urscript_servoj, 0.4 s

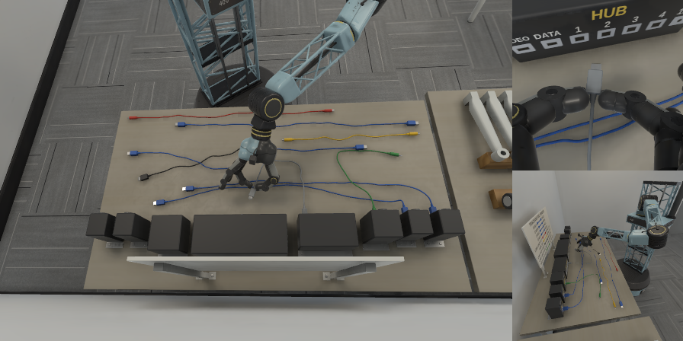R joints -42 100 -73 120 138 47 43, 687 -284 72, 45 -51 -73, -74 -67 1, 8, tips 0 -21 160, 30 94 176, 0 11 161, -30 94 177. Torso joints 569. Base. Camera 992 -383 976, -36 14 -92, 53 85 -7
servoj([-0.7377, 1.7518, -1.2803, 2.0998, 2.4005, 0.8233, 0.7473])
rq_move(241)
set_thumb([0.000, -0.021, 0.160])
set_index([0.030, 0.094, 0.176])
set_middle([0.000, 0.011, 0.161])
set_ring([-0.030, 0.094, 0.177])
set_torso([0.569])
set_base([0.000, 0.000, 0.0000])

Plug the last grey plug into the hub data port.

servoj([-0.6749, 1.8383, -1.3143, 2.0391, 2.6019, 1.0574, 0.4856])
rq_move(255)
set_thumb([0.000, -0.003, 0.149])
set_index([0.030, 0.094, 0.177])
set_middle([0.000, -0.015, 0.143])
set_base([0.000, 0.000, -0.0003])
